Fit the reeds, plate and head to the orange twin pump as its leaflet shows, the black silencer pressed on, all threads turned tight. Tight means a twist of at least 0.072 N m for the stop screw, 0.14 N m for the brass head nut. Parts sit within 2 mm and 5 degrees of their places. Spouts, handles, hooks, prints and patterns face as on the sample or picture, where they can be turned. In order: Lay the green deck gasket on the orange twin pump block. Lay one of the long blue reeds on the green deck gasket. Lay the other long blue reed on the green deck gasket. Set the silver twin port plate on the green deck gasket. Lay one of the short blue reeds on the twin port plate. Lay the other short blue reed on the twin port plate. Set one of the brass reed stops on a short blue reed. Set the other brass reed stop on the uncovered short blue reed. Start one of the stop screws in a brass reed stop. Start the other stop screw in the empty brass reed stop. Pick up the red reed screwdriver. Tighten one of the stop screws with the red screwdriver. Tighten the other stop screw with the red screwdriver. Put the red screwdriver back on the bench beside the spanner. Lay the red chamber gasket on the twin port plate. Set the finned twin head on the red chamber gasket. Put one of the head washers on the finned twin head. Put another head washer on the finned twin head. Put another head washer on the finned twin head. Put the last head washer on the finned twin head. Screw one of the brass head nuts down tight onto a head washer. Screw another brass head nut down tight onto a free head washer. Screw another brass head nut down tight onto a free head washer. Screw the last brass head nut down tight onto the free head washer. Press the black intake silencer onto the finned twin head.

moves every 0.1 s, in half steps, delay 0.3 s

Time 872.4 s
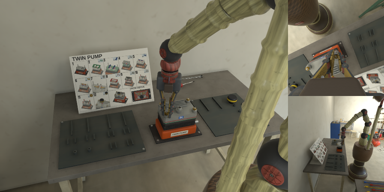C537 R526655430501600500401501514012e574521363

R501498504500618500500
R503498504502620500500
R505498505502620500500
R507498505500618500500
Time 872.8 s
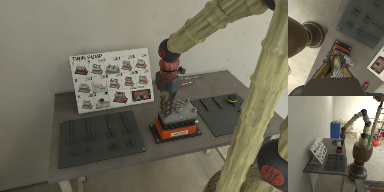C537 R525655431500600499439501579012e573521364

R507498503500618500500
R509498503500618500500
R510498500500618500500
R510498500500618498500
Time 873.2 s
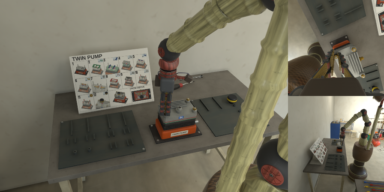C537 R525655433500600500522500598012e573521365

R512498498500618498500
R512498496500618500500
R512498496500618500500
R511498494500618500500
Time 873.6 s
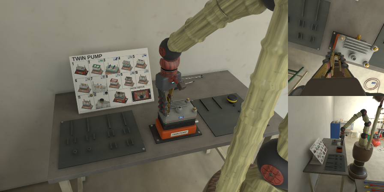C537 R525655434500600500583500556012e573521365

R509498492498618500500
R509498492498618500500
R507498491500620500500
R505498491500620500500
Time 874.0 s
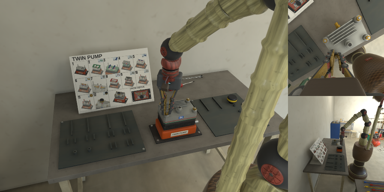C537 R527655434500600500593500462012e573521364

R504498489500618500500
R502498489500618500500
R501498492498618500500
R501498492500608502510
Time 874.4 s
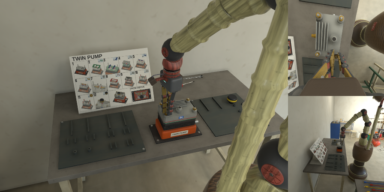C537 R528655433500600500530500405012e574521364

R501498494500566502500
R502498498500514500500
R502496502498452500500
R505496503498406500500
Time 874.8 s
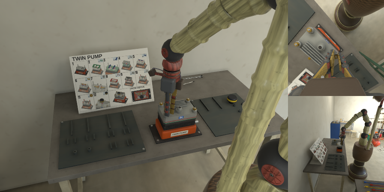C537 R528655431501600500448500415012e574521363

R505496505500388500500
R503496504500384500500
R501496504500382500500
R499496504500382500500
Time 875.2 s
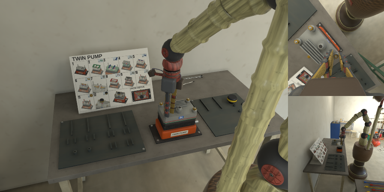C537 R528655432500600499471499404022e574521364

R499498504500384500500
R498498502500384500500
R498498500500384500500
R496496501500384500500
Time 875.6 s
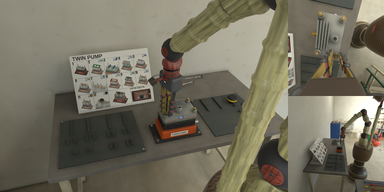C537 R528655433501600500555499417022e574521364

R496496499500384500500
R495498497500384500500
R497498494500384500500
R497496494500382500500
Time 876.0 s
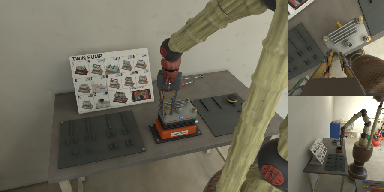C537 R527655434501600500599499488022e573521365

R497496494500382500500
R499496494500384500500
R501498492500384500500
R503498491500384500500
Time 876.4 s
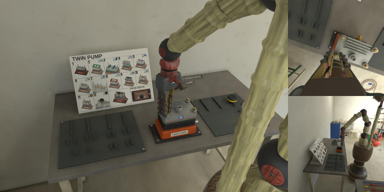C537 R525655433500600500573500569022e573521365

R503496491500384500500
R503496493500384500500
R505496493500384500500
R507496495500384500484
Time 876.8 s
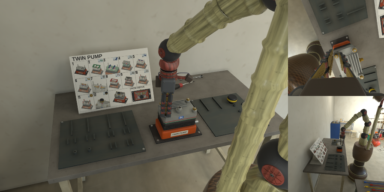C537 R525656432500600500494500600022e573521364

R507496495500386500500
R508496497500394500500
R506496497500434500500
R504496497500476500500
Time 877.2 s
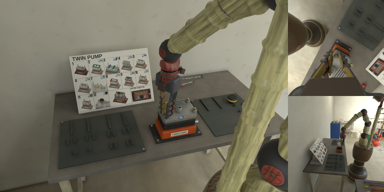C537 R526655431500600500420500560022e573521363

R502498498
hold
hold
hold
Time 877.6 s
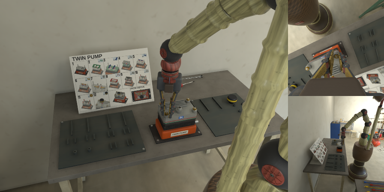C537 R526655430500600500401500513014e574521363

R502498500500546500500
R498498500500590500500
R498498500500608500500
R498498502500610500500
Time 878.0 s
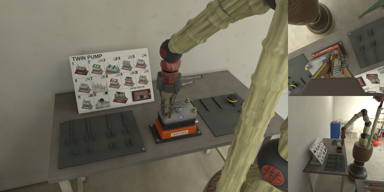C537 R526655430500600500401500513012e574521363

R500498502500610500500
R501498504500608500500
R503498504500608500500
R505498503502608500500
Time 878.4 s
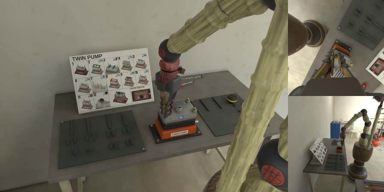C537 R525655431500600499435501576012e573521364

R505498503502608500500
R507498503500608500500
R507498503500608500500
R508498501500608500500
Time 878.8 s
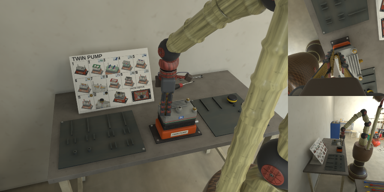C537 R525655432500600499501501600012e572521365

R508498501500608500500
R510498498500604500500
R508498499500580500500
R508498497500554500500
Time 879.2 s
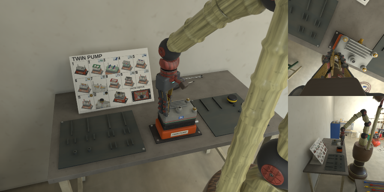C537 R525656434500600500579500561012e572522365

R506498497500542500500
R506498497500540500500
R506498497500540500500
R506498497500540500500
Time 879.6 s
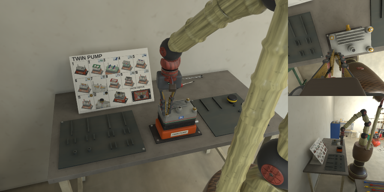C537 R526656434500600500600500505012e573521365

R506498497500540500500
R506498497500540500500
R505498495500538500500
R505498495500538500500
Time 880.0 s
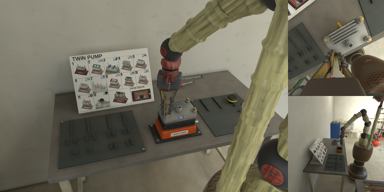C537 R527656434500600500597500474012e573521365

R505498495500540500500
R505498495500540500500
R505498495500540500500
R505498495500540500500
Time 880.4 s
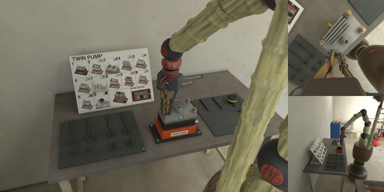C537 R527656434500600500585500447012e573521365

R505498495500540500500
R505498495500538500500
R503498495500530500500
R503498495498520498500
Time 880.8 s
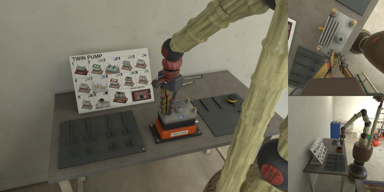C537 R528656433500600500565500424012e574521364

R504498497498516498500
R502496498500498500500
R502496498502492502500
hold
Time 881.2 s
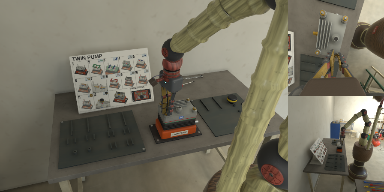C537 R528656433500600500548500412012e574521364

hold
hold
R502496498500498500510
hold
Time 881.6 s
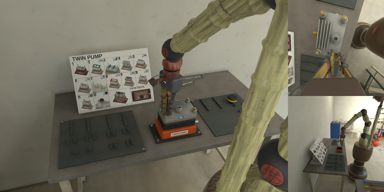C537 R528656433500600500548500412012e574521364

hold
hold
R502496500
hold
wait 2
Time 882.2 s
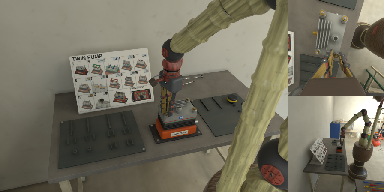C537 R528656433500600500549500413022e574521364

R502494498
R504484499
R509472503500502500500
R527460516500508500500
R550458530500514500540
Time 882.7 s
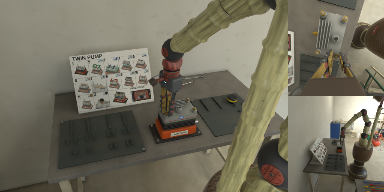C537 R528655433500600500549500413022e574521364

R573474547500520500540
R587494557500524500540
R591506560500526500540
R591508560500526498539
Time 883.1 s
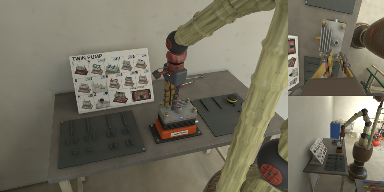C537 R533648437500600500544500410022e577519362

R591508558500526498500
R591512558502528498500
R591518558502528498500
R591522558502526498500
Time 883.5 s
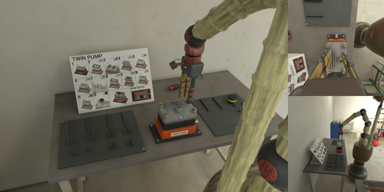C537 R549649448499600500529500404039e581520368

R591524558502526498500
R589528558502526500500
R588530556502526500500
R588530556502526498500
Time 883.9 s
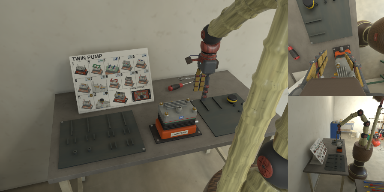C537 R571653462499600499506499400066e585523377

R588530556502526498500
R587530558502526498500
R587530558502526498500
R586530557502526498500
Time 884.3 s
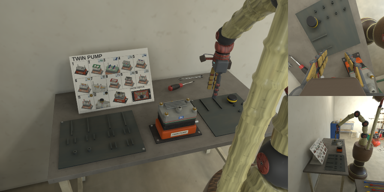C537 R588658474499600499489499401066e591529389

R586530557502526498500
R584530555502526498500
R573534547502522500500
R557536537502518500500
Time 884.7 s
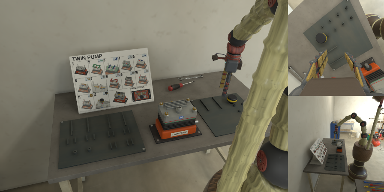C537 R609666488499600499467499405066e599537402

R532534521502510498500
R509528507
R498514500
hold
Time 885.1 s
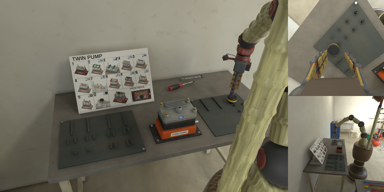C537 R623673497499600499453499412066e607546412

R498496498
hold
hold
hold
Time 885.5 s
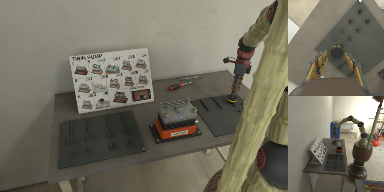C537 R626678500500600500451500413066e608549414

R496498499
hold
R495496497
hold
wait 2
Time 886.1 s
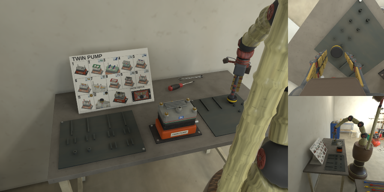C537 R626678500500600500451500413066e608549414

R501506496500502500500
R501516494
R501522494
R499524496
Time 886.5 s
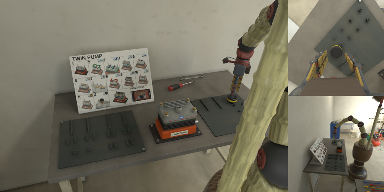C537 R626678500500600500451500413066e608549414

R499524496
R499524496
R500520498
R500516498
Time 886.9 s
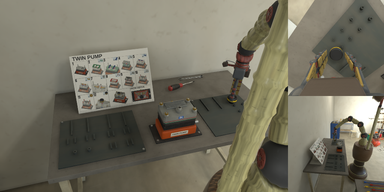C537 R626684499500600500450499413066e608551416

R498508498
hold
hold
R500496498500500500472
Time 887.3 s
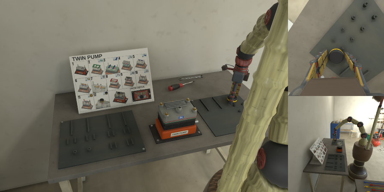C537 R626688499500600499450499413066e609554418

R500496498
hold
hold
hold
hold
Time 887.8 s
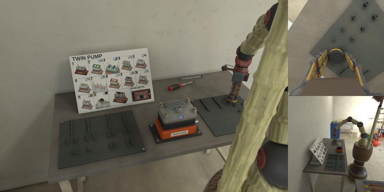C537 R626689499500600499450499413066e609554418

hold
hold
hold
hold
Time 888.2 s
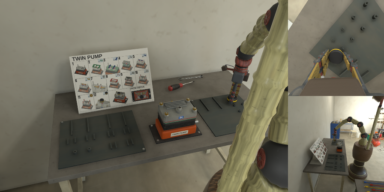C537 R626689499500600499450499413050e609554418

hold
hold
R497484496
R497468496
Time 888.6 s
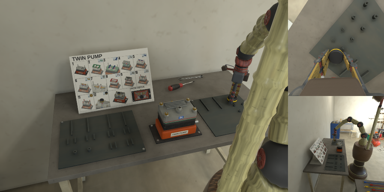C537 R626689499500600499450499413049e609554418

R488444490
R475428482500496500500
R452426467500490500500
R433438452498484500500
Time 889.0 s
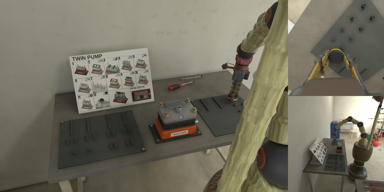C537 R626685499500600500450499413049e609552417

R424450444498482500500
R420454444498482500500
R420454444498482500500
R419454442498482502500
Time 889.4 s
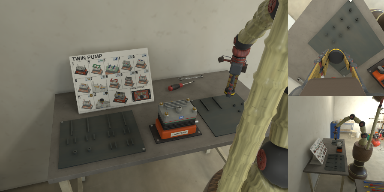C537 R615671491500600500458500409049e603542407

R421456442498482502500
R421456442498482502500
R421456442498480500500
R422456444498480500500
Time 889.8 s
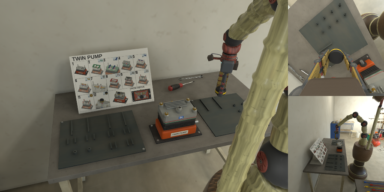C537 R597661479500600500470500405049e595532395

R420456444498482502500
R420456444498482502500
R421458442498482502500
R421460442498482502500
